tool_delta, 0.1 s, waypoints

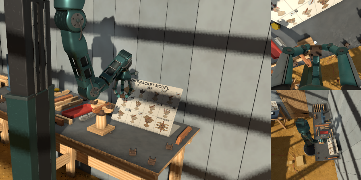R -45 464 1432, 1 100 0, 9 -1 -100, 35, tips 0 -27 152, 23 13 152, -21 12 152. Base. Camera 696, 2 29 96, 100 -7 0

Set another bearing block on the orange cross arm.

R459471492500499480485t500506498i495495498m500499499 B500500500
